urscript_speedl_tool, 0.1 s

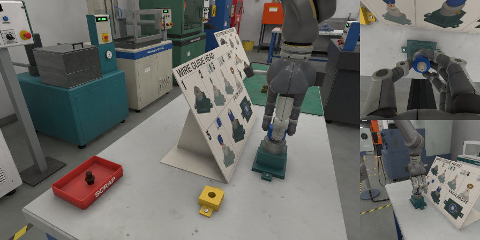R 248 274 488, 1 100 0, 42 0 91, 38, tips 0 -28 175, 30 17 176, 0 34 179, -30 18 176. Base. Camera 1236, 0 46 89, 100 0 0

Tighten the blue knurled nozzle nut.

speedl(in_tool([0.004, 0.003, 0.000, -0.01, 0.02, 2.05]), a=5)
rq_move(216)
set_thumb([0.000, 0.000, 0.000])
set_index([0.000, 0.000, 0.000])
set_middle([0.000, 0.000, 0.000])
set_ring([0.000, 0.000, 0.000])
set_base([0.000, 0.000, 0.00])
